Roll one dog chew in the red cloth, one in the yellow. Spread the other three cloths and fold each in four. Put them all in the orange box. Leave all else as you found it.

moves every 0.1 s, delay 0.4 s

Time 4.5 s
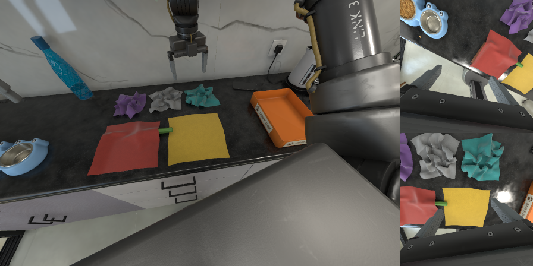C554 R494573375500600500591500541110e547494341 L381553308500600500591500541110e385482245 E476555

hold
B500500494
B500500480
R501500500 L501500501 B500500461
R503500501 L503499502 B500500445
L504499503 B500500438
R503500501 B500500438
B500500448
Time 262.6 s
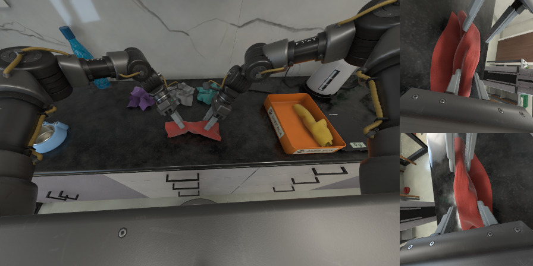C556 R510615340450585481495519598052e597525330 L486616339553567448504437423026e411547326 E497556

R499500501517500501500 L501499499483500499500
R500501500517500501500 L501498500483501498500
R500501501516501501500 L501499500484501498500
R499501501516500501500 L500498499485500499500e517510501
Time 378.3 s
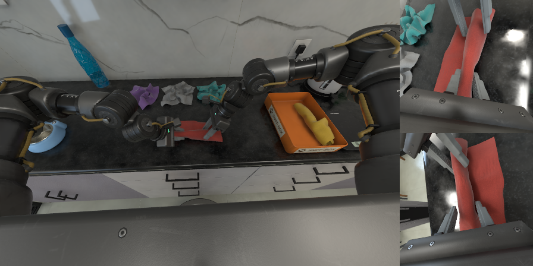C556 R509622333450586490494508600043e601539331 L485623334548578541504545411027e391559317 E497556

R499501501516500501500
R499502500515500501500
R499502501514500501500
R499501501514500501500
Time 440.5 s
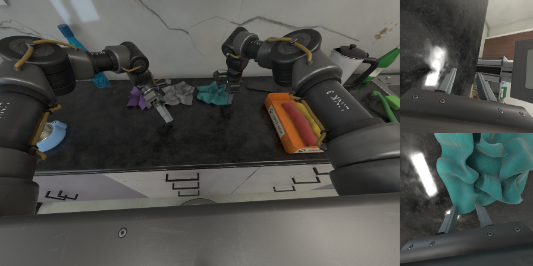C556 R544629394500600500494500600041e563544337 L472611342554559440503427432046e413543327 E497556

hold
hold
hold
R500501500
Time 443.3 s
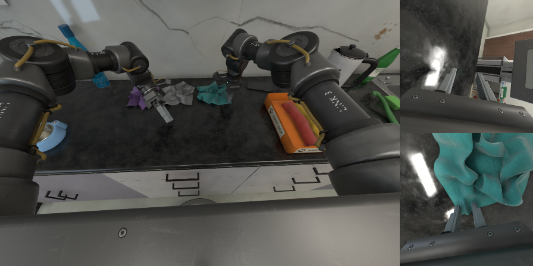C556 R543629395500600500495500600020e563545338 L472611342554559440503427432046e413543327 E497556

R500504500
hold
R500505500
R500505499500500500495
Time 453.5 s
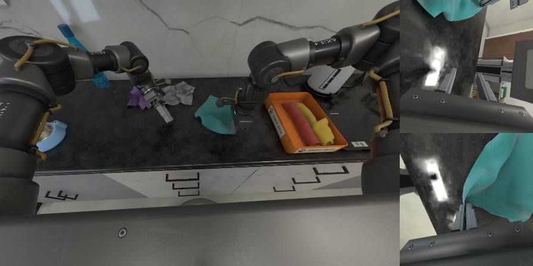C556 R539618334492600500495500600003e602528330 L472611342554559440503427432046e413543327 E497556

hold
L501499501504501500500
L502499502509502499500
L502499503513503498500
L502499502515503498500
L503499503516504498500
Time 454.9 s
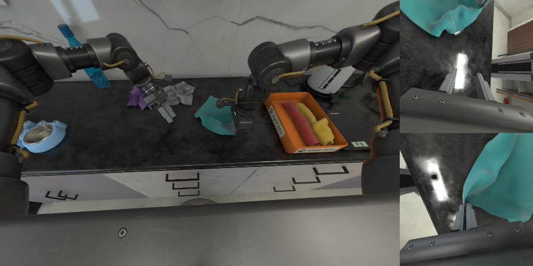C556 R539618333492600500495500600003e602529330 L475610345550579464491464407043e400539322 E497556

L510501506516508503500
L513503506516508504500e513490504
L516504507516508505500e515489505
L518505508516509505500e519489506
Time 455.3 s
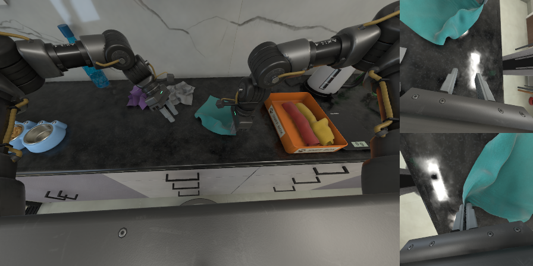C556 R539618333492600500495500600003e602529329 L478610347547586479483485403040e398537321 E497556

L519505509515509506500
L518506508514509506500
L518505507513508506500
L515504506511507505500
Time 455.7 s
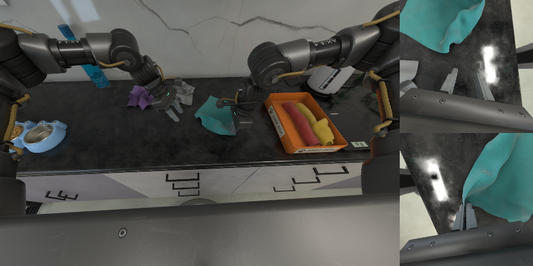C556 R539618333492600500495500600003e602529330 L483611350540591493472505404040e404533322 E497556

L511503505508505505500
L506502503505503503500
hold
hold
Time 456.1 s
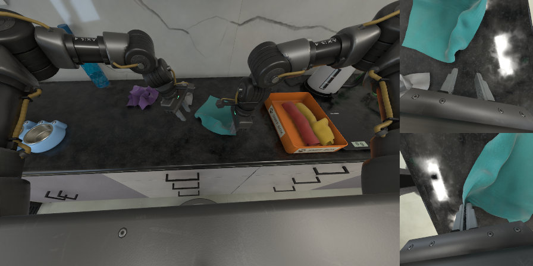C556 R539618333492600500495500600003e602528329 L490613353532594505461519410040e413530325 E497556

hold
hold
R504496498500501501500
R509493496
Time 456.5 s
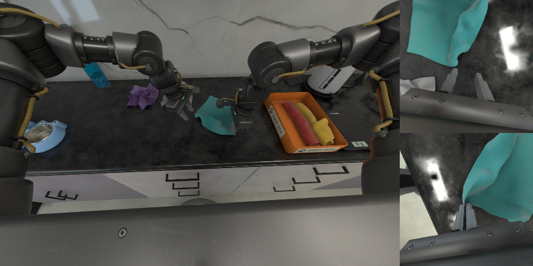C556 R539618333492600500495500600003e602528329 L492614354530595509458521412040e416530326 E497556

R512489494500502502500
R513488493
R515487493499502502500
R516487493499502502500
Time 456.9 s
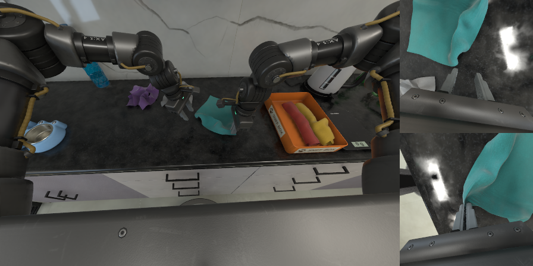C556 R541617333491600500496500600003e604528328 L492614354530595509458521412040e416530326 E497556

R516486493499502502500
R516485493500502502500
R516485493500502502500
R516485494499502502500
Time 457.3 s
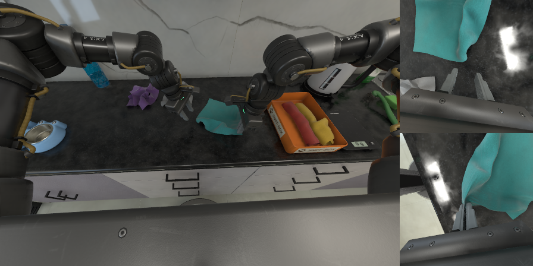C556 R546612330488599499499500600003e612526324 L492614354530595509458521412040e416530326 E497556

R515486495499503501500e518491485
R515485496499503501500e517489484
R516484496500503501500
R516483496499502501500
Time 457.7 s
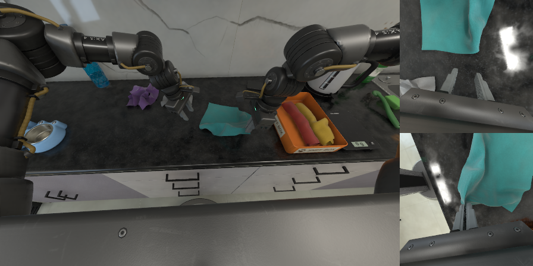C556 R552606328486599499501501600003e621523318 L492614354530595509458521412040e416530326 E497556

R516483496499503501500
R516482496
R516483497500503500500e515489481
R516483497499503500500e514484479
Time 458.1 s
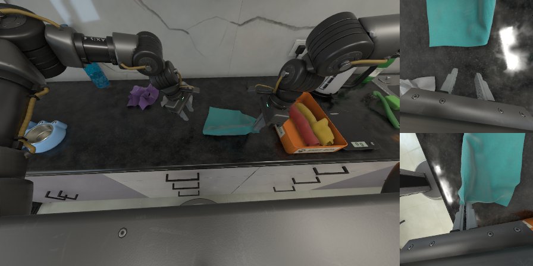C556 R559600326484599499505502600003e628520311 L492614354530595509458521412040e416530326 E497556

R514485497499503501500
R513486497499503501500
R511488498
R509490499
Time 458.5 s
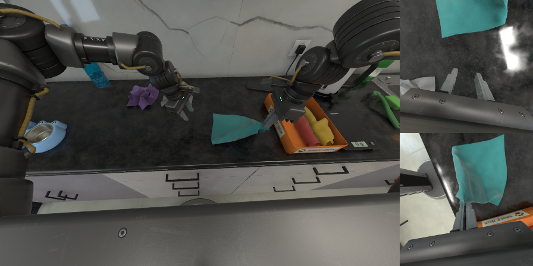C556 R565594325483599499509502600003e633516304 L492614354530595509458521412040e416530326 E497556

R504494499500501500500
R501498499
hold
hold
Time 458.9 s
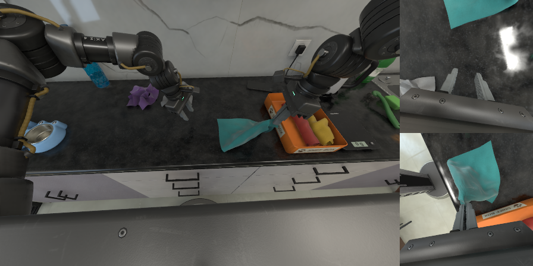C556 R569589324482598499511503599003e637514299 L492614354530595509458521412040e416530326 E497556

hold
hold
hold
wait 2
R494510499500502499500 L505500500499498501500
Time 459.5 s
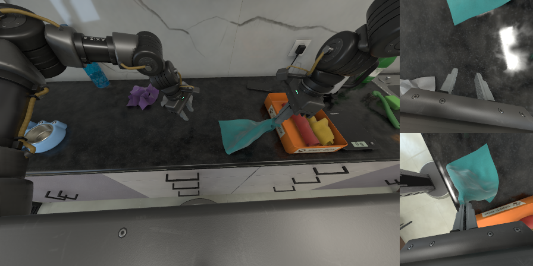C556 R570588324482598499512503599003e638514298 L492614354530595509458521412040e416530326 E497556

R487522499500504498500 L511499500498496502500
R482531498499506496500 L517499500497495502500
R480534499499507496500 L518499501497494503500
R479534498499507496500e473507530 L519500500497494503500
R480533497500507496500 L518499499497494503500
R482530497500508495500 L518499499497494503500
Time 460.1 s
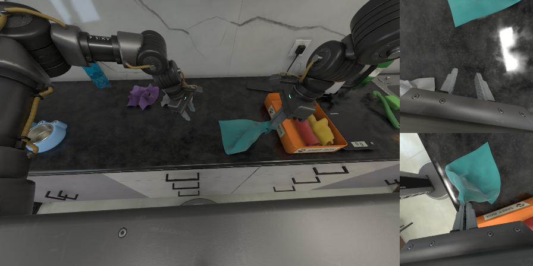C556 R566595324485599499517503599003e633516304 L495614354528596508461519410040e421529327 E497556

R482528497500509495500 L516499499498494503500
R483526498500509494500 L516500499498494502500
R485525497500509494500 L515500499498494502500
R488520497500509495500 L514500499498494502500
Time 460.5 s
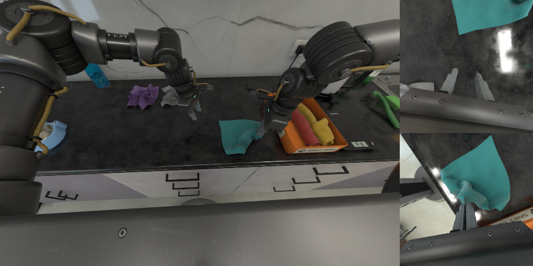C556 R558608323491600500527503596003e622519316 L502613354523597506468513406040e431529328 E497556

R492514498500508497506 L514499499498494502500
R496506499500506498500 L514500498498495502500
R499502500500504499513 L513500498498495502500
R500500500500503500500 L511501499498495502500
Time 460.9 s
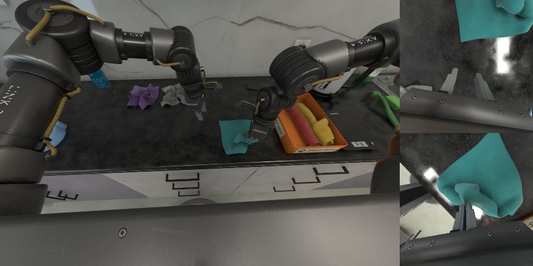C556 R552618321499600500539501592003e609524325 L508614353520598505475510404040e439529328 E497556

R500499500500503500510 L510501499498495503500
R500498500500503500500 L510501498498495503500
R500497500500504500504 L511501498499495502500
R503494501500506500500 L510501499499495502500
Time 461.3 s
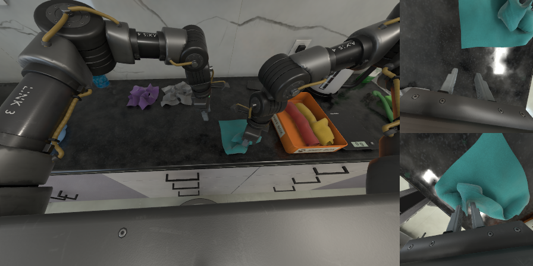C556 R551620321500600500545500589020e606525327 L513614353517598503482506402040e446530328 E497556

R506490503501507500504 L510501499499495503500
R510486507501509500500 L511501499498496503500
R514483510500511500500 L511501498498496503500
R518484512500513500500e520489486 L511502498499496502500
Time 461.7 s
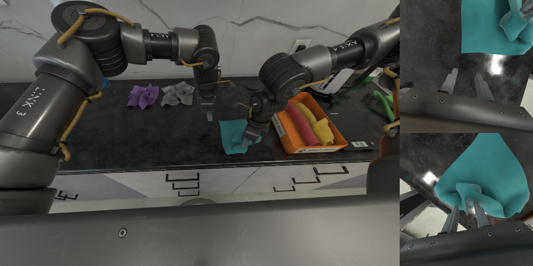C556 R552618322500600500550500587034e606524326 L517614352514599502489504401040e453530328 E497556

R519487514500513500500e519491486 L511502498499496502500
R520495515500513500500e518497488 L510502499499496502500
R522501518500513500500 L510502499500496502500
R525506521500514500500 L509503499500496502500
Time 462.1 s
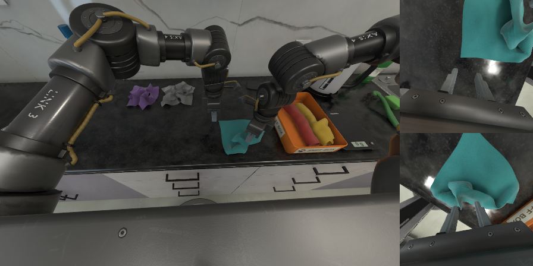C556 R557613325500600500562499579038e612520322 L522615352510600500494501400040e461531326 E497556

R527508523500515500500 L509503499500497501500
R527510524500515500500 L509503499500497501500
R526511523500514500500 L509502499500497501500
R522509520501512500500 L507502499500497501500
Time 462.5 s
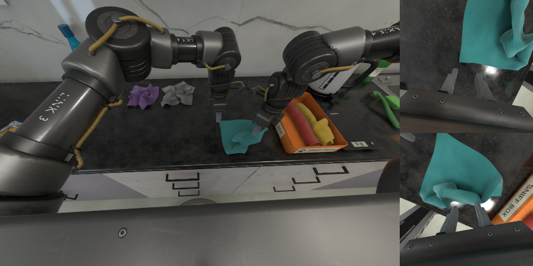C556 R565612332500600500575500566038e620521318 L526616351507600500500500400040e467532325 E497556

R518507516501509500500 L506502499500498501500
R511504509500505499500
R504501504500502499500 L501500499500499500500
hold
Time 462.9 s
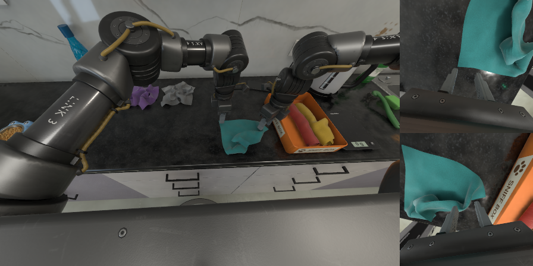C556 R575616341500600500586500551038e626525315 L529617351506600500504500400040e472533323 E497556

hold
hold
hold
hold
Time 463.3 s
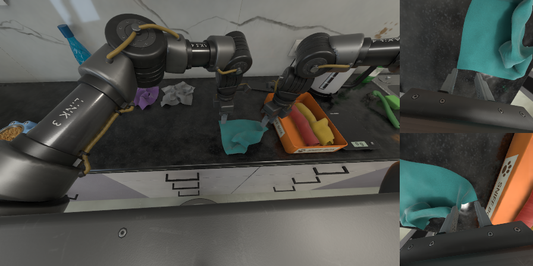C556 R578617343501600500588500547038e627526315 L530617351505600500505500400040e473533323 E497556

hold
L500499501
hold
hold
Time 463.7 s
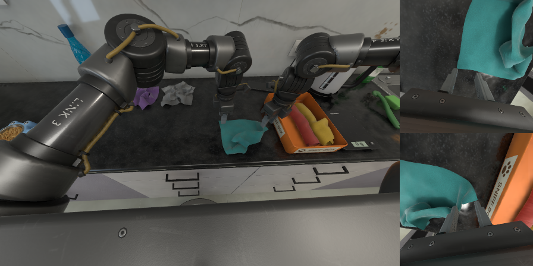C556 R578617343501600500588499547038e626526315 L530617351505600500505500400040e473533323 E497556

hold
L500505499500500501500
L500511499
L501516499500501502500
L501517499500501502500
L501517499500500502500
